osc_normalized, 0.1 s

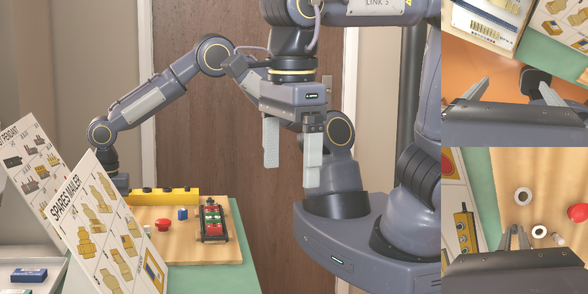R 582 -316 40, 0 0 -100, -95 30 0, 13. L 449 369 317, 0 0 -100, 0 -100 0, 110. Base. Camera 841 1131 523, -35 -92 -20, -93 36 0

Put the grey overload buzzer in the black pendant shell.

[0.000, 0.001, 0.032, 0.000, 0.000, 0.000, 1.00, 0.000, 0.000, 0.000, 0.000, 0.000, 0.000, -1.00, 0.000, 0.000, 0.000]
